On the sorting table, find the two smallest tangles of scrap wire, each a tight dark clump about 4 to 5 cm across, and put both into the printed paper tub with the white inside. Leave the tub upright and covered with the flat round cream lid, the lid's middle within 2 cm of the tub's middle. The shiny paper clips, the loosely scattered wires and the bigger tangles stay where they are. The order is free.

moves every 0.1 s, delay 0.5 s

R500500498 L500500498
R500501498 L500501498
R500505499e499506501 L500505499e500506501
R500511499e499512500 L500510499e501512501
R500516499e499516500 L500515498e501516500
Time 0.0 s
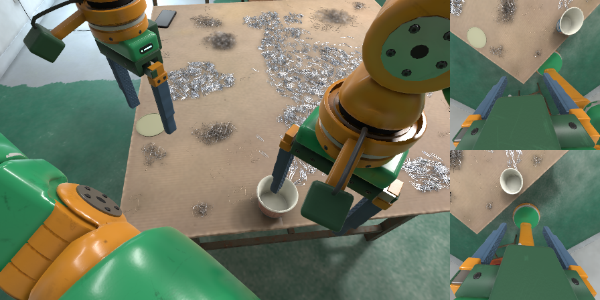C554 R526577281500600500578500437080e564531250 L469575320501600500578499437080e429521288

R501520498e500520500 L500520498e500519500
R501524498e501523501 L500524499e499523501
R500525499e500523501 L501525499e499523502
R500522499e499521501 L501522498e500521501
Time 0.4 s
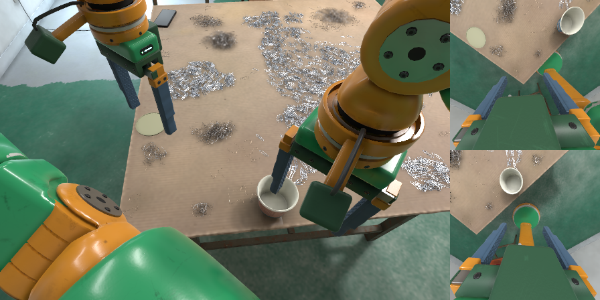C554 R526577281500600500578500437080e564530250 L469575320501600499578499437080e429521288

R500521498e500521500 L500521498e500521500
R500521498e500521500 L500520498e500521500
R500520498e499521501 L500520499e500521501
R500519498e499520500 L500519499e500520501
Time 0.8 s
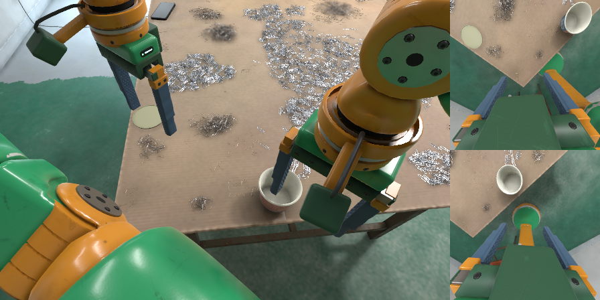C554 R527578281500600500578500437080e564530250 L469576320501600499578499437080e429521288

R500520499e499520500 L500519499e500520500
R500521499e499521500 L500520498e500521500
R500520498e500521500 L500520498e500522501
R500520498e500521500 L500520499e500521501
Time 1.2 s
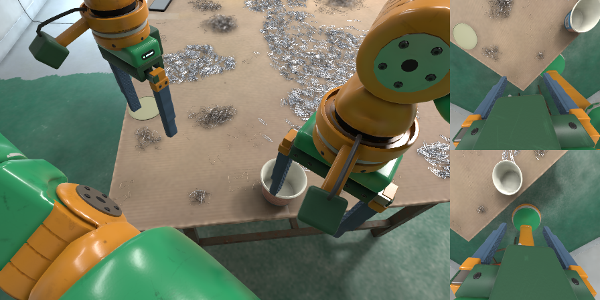C554 R526579281500600500578500437080e564530250 L469577320501600499578499437080e428521288

R501520499e500521500 L500520499e500520500
R501519499e499520500 L500519499e500520500
R500519498e499520500 L500519499e500520500
R500521498e499521501 L500520498e500521501
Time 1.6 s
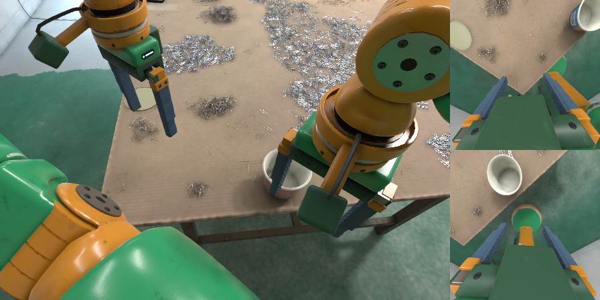C554 R526579281500600500578500437080e564530250 L469577320501600499578499437080e428521288

R500521499e499520501 L500520498e500521501
R500519499e499520500 L501519499e500520501
R500517498e499519500 L500517499e501519500
R500513498e498517500 L500513499e502517499
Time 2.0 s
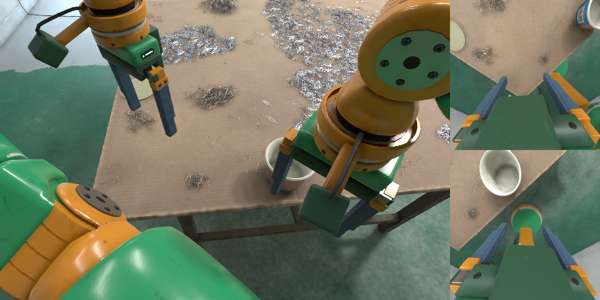C554 R527578281500600500578500437080e564530250 L469576320501600499578499437080e428521288

R500507499e498510500 L500507498e501511499
R500503499
hold
hold
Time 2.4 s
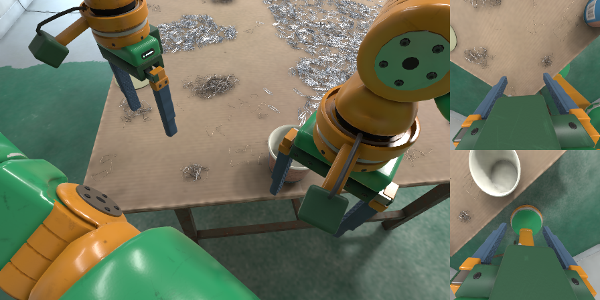C554 R526578281500600500578500437080e564530250 L469576320501600499578499437080e428521288

hold
R518499514503500498489e502494496
R536498530506500495500e503494495
R542497534507500495500e502499498
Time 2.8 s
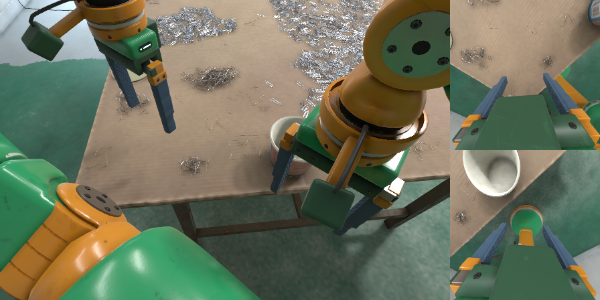C554 R526576281500600500578500437080e564530250 L469574320501600499578499437080e429521288

R543497534508500494500
R543497535508500493500 L500500499
R542497535508500493500
R541502534509500493500
R538509532509500493500
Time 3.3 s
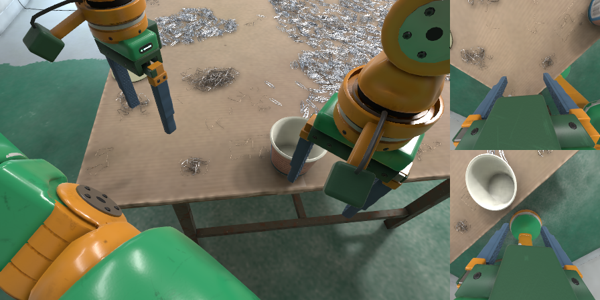C554 R534576288503600504578500437069e565529249 L469575320501600499578499437080e429521288

R530520525509500493500
R520529517509500493500
R512529510508499494500
R507522505505499496500
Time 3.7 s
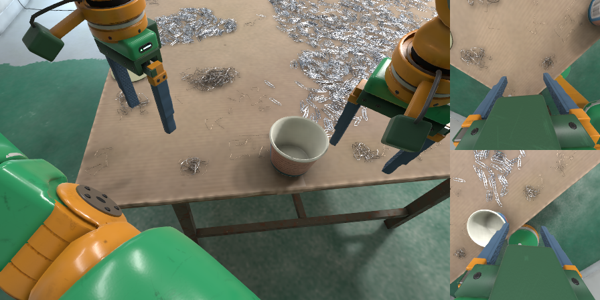C554 R553575304511599513578500437069e563530250 L469574320501600500578499437080e429521288

R504513502503500498500
R501506500
R500502499
hold
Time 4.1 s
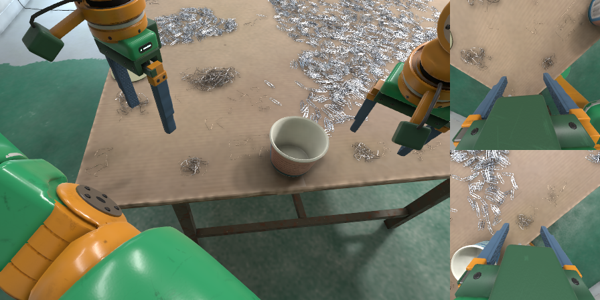C554 R566583315519595524578500437069e564536251 L469574320501600499578499437080e429521288

hold
R500500499
hold
R500501499499500501500
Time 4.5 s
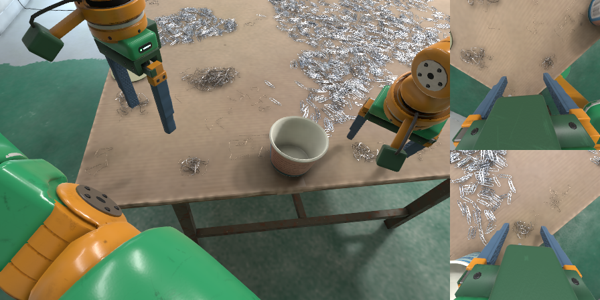C554 R568590317523593529578500438069e567539250 L468574320501600499578499437080e429521288

R500503499496500503500
R499505500494500504500
R499505501494500504500
R499504500495500504500
R499505499496500504500
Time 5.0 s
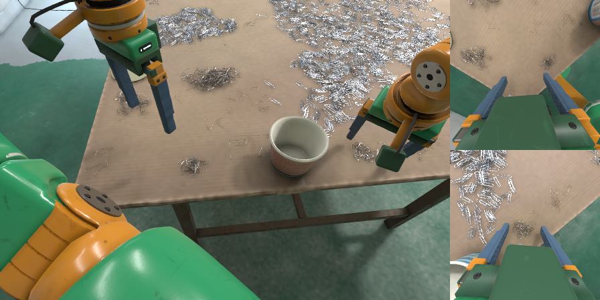C554 R568590317523593529578500438069e567539250 L469574320501600499578499437080e429521288

R500505499497500502500
R500505499
R500504499
R500504498
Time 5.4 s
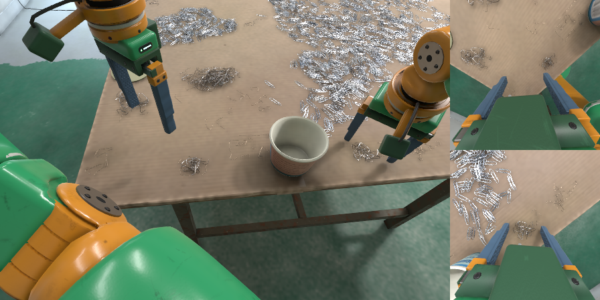C554 R567592318517597520578500438069e561541254 L469575320501600499578499437080e429521288

R500500498500500500500
hold
hold
hold
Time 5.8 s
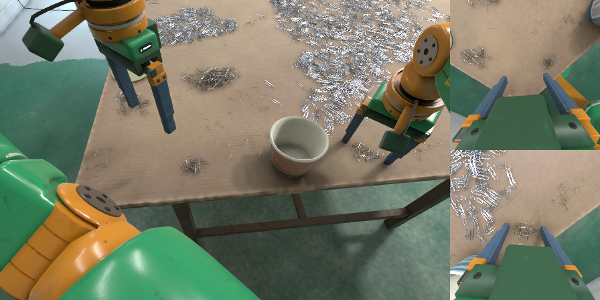C554 R567595318514598516578499438069e554543257 L469575320501600499578499437080e429521288

hold
hold
hold
hold
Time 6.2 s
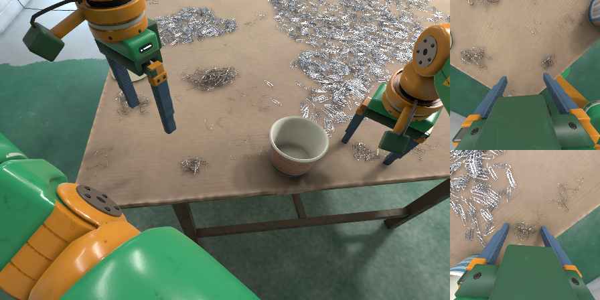C554 R567595318513598516578499438069e553543258 L469575320501600499578499437080e429521288

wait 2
R500500498501501500497
hold
R501500498500500500497
hold
R500500497500500500497
hold
R500500498500500500497
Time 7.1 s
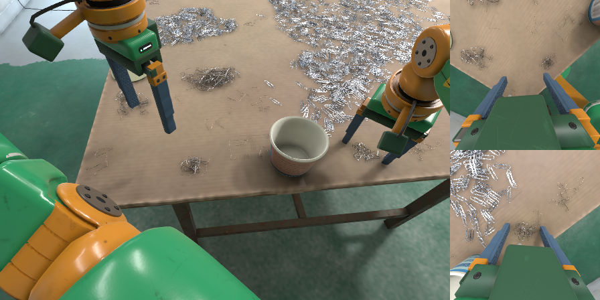C554 R567595318514598517578500437066e554543257 L469575320501600499578499437080e429521288

hold
R499500498500500500497
hold
R500500497500500500497
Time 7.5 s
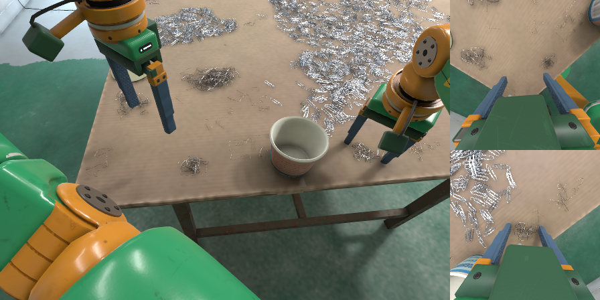C554 R567595318514598516578500437060e554543257 L469575320501600499578499437080e429521288

hold
R500500498501500500497
hold
hold
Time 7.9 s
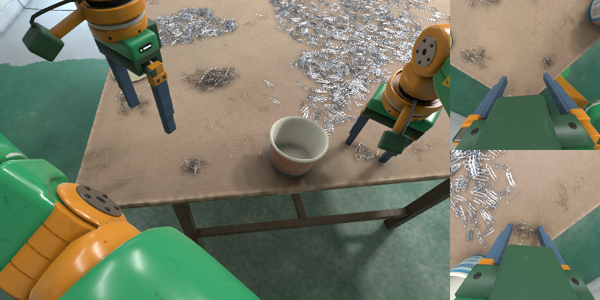C554 R567595318514598516578499437054e553543258 L469575320501600499578499437080e429521288

hold
hold
R497482495500495500500
R493465492501490500500
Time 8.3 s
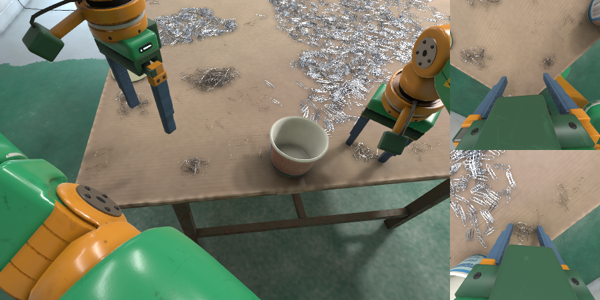C554 R567595318514598517578500437052e555543257 L469575320501600499578499437080e429521288

R491460491501488500500
R489461491501487499500
R479466492501487499500
R469474494501486500500
R461485496501487500500
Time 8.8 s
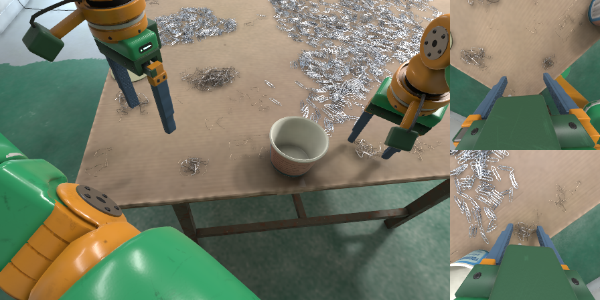C554 R566589317513598518581500441051e556541256 L469575320501600499578499437080e429521287

R456495496501488500500
R455502495501488500500
R459506494501488501500
R467506493501490501500
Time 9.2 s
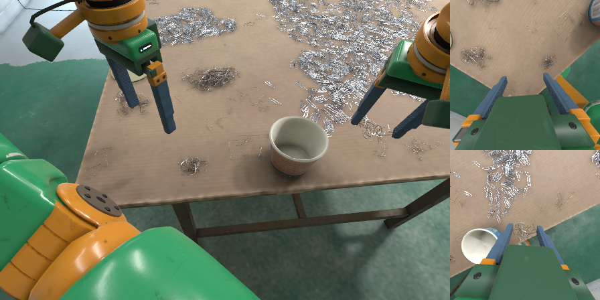C554 R559573315510597522591500458051e557532253 L469575320501600499578499437080e429521288

R476505494500493501500
R486504496500496501500
R493502497500498501500
hold
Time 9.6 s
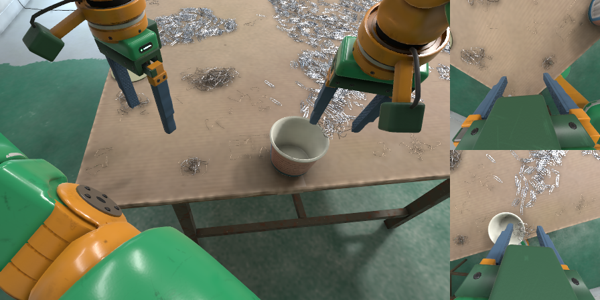C554 R540571313507596526597499476051e555529253 L469575320501600499578499437080e429521288

hold
hold
hold
hold
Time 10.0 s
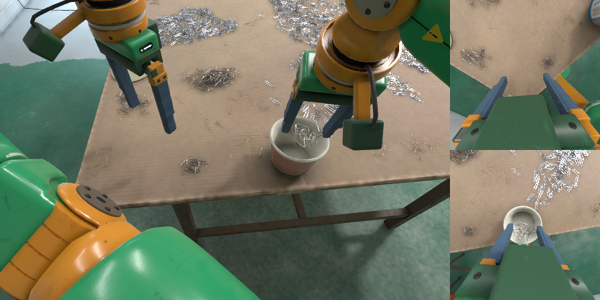C554 R531573312505596527599500485051e554530254 L469575320501600499578499437080e429521288

R500500497
hold
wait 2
R499504500
R499508501
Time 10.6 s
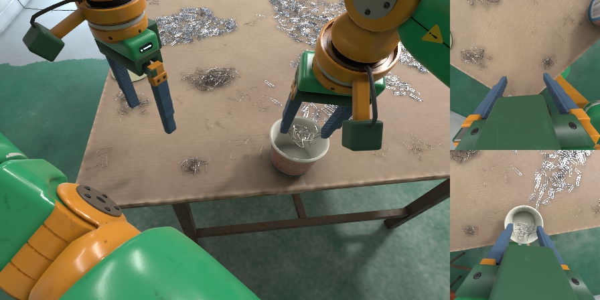C554 R531573312504596526599500485051e554530254 L469575320501600499578499437080e429521288

R499507501
R500505500
hold
hold
hold
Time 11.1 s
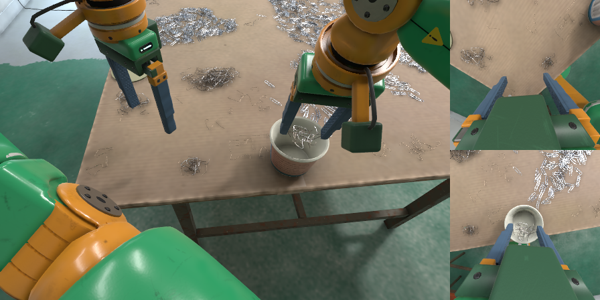C554 R531574312504596526599500485051e554530254 L469575320501600499578499437080e429521288

R500499498500500500505
R500497498
R499490496
R499485494
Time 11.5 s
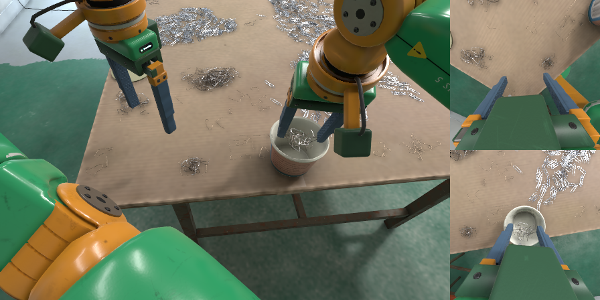C554 R530577312504596526599500485051e554531254 L469575320501600499578499437080e429521288

R500490496
R500497498
hold
hold
R520496487501505500500 L500500499500500500472
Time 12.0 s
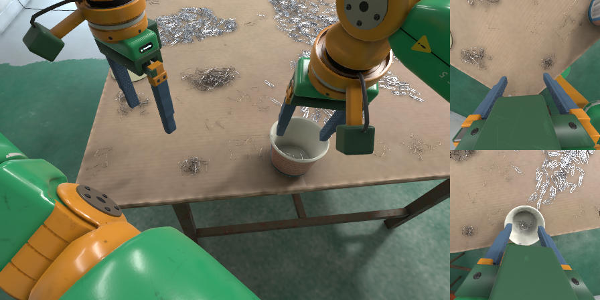C554 R530575312504596526599500485056e554530254 L469575320501600499578499437080e429521288

R540492476501510500500
R546491473500512500500
R546492473499513500500 L503499496
R545492473499513499500 L514499488501504500500
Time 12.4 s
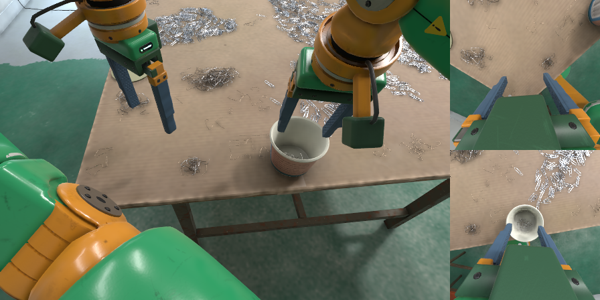C554 R530572311504596526599500485056e553529253 L469575320501600499578499437080e429521288

R545492473499513499500 L526500479501508501500
R546492472499513500500 L530507477500509501500
R547492472498513500500 L527516479499510500500
R546492473498513499500e513494473 L518525485499510499500
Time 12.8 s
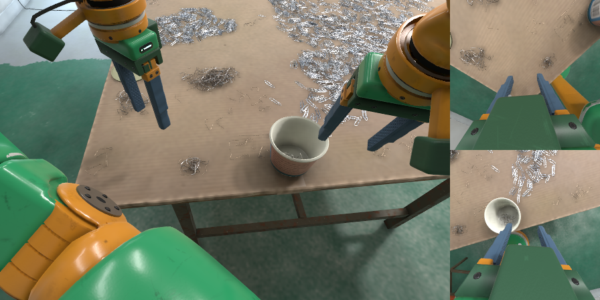C554 R546569302507596527596501471056e566528247 L469575320501600499578499437052e429521288

R545491474499512499500e511493472 L511529491500509499500
R544491473499512499500e509496475 L507525494500507499500
R544492473499513499500e506496478 L505518495500505499500
R534494479499510499500e503497484 L503511497500503499500
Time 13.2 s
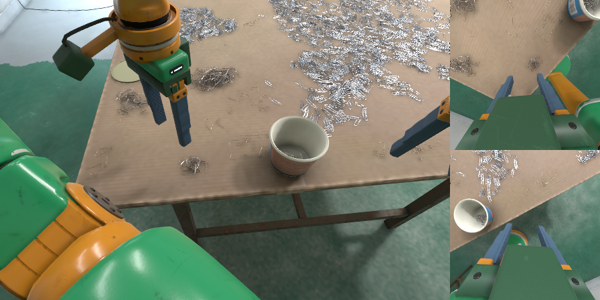C554 R566565291512596525588502453056e578527235 L480577312499600500570501429052e433517289

R522496486500507498500 L502505498
R511497493
L499500499
hold
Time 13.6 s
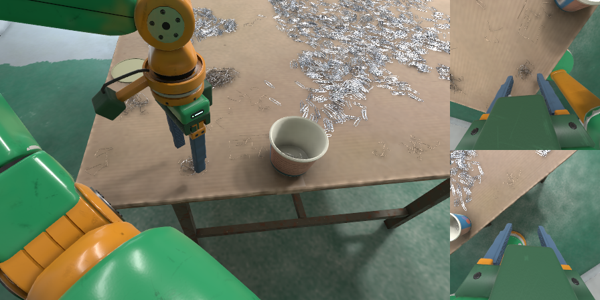C554 R586561280516596522578501438056e583526223 L484588309499600500561501421052e437517293

hold
hold
hold
hold
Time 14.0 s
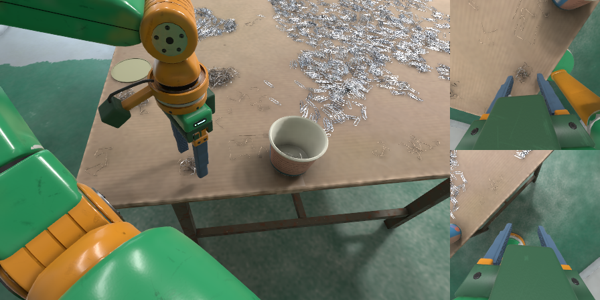C554 R594560275518596520573501431056e584525218 L485590308500600500560501420052e438517294

L499500498
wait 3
L499501500
L499503500
L498504500
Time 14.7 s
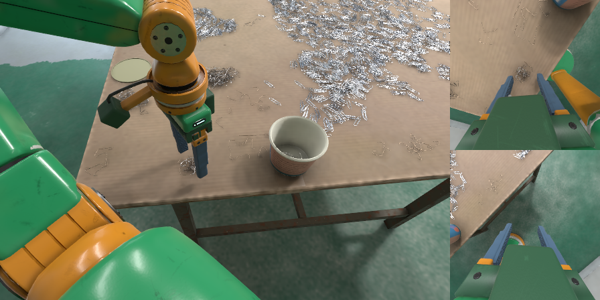C554 R594560275519596520573500431056e584525218 L485590308500600500560500420052e437517294

L498504500
L498504500500500499500
L498505500
L499504500
L499504499
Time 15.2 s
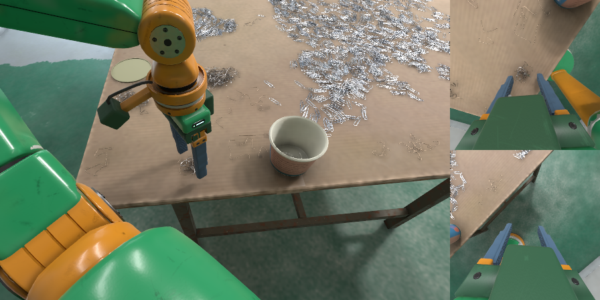C554 R594560275519596520573500431056e584525218 L485591308500600500560500420052e437518294

L499504499
L499505500
L499505500
L500504499
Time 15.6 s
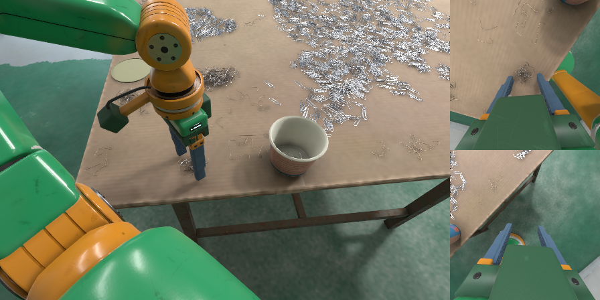C554 R594560275519596520573500431056e584525218 L484593309500600500560500420052e436519295

L500504499
L500500499
hold
hold
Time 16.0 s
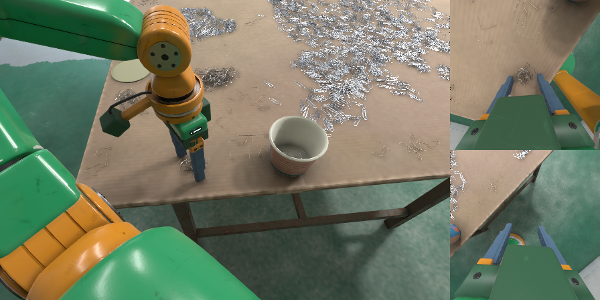C554 R594560275519596520573500431056e584525218 L484595309500600500560500420052e436520296

hold
hold
hold
L499499499
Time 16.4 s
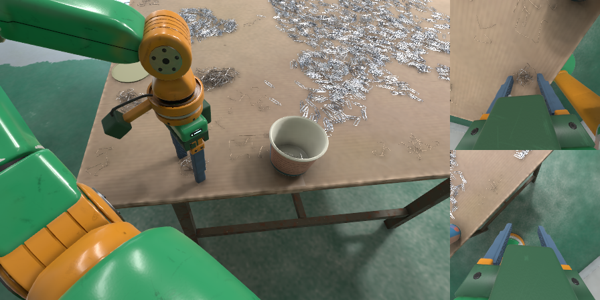C554 R594560275519596520573500431056e585525218 L484596309500600500560500420052e436520296

L499498499
hold
hold
L500500499
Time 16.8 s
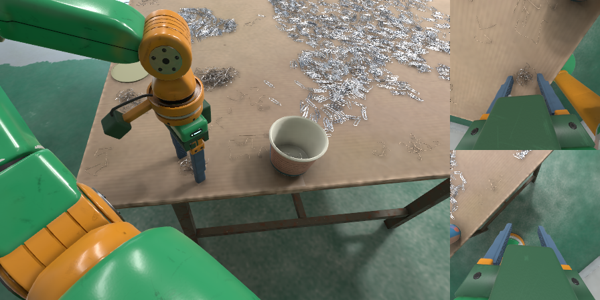C554 R594560275519596520573500431056e584525218 L484596309500600500560500420052e436520296

hold
L500500499499500500497
hold
L500500499500500500497
hold
L499500499501500500497
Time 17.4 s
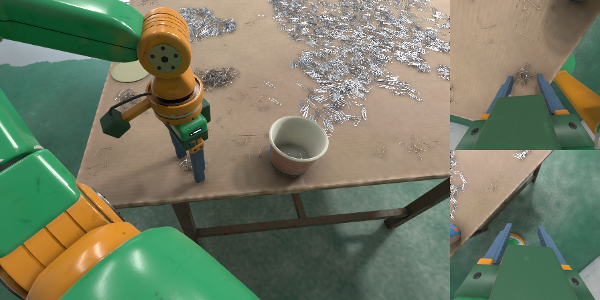C554 R594560275519596520573500431056e584525218 L484595309500600500560500420052e436520296

hold
L500499499500500500497
hold
L500500499500500500497
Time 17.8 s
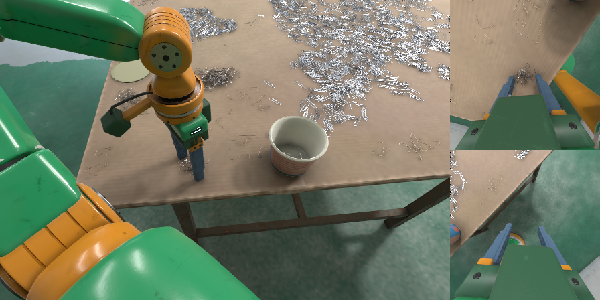C554 R594560275519596520573500431056e584525218 L484595309500600499560499420046e436520296

hold
L499500499500500500497
hold
L500500500500500500497
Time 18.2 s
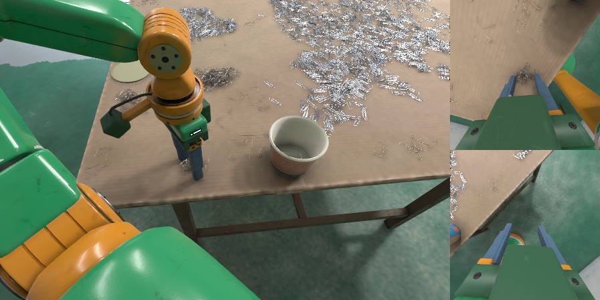C554 R594560275519596520573500431056e584525218 L484595309500600500560500420040e436520296

hold
hold
hold
L501480499502505496500
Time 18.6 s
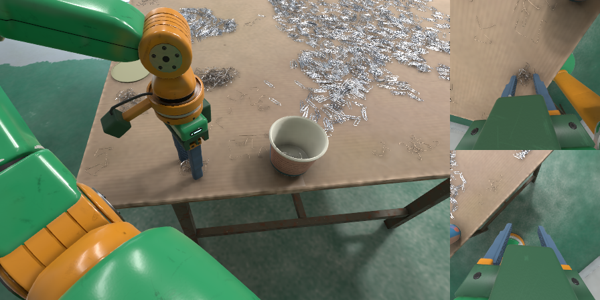C554 R594560275519596520573500431056e584525218 L484595309500600500560500420035e436520296

L504460499503510493500
L509456500503512492500
L517460500503513492500
L530470501503514491500
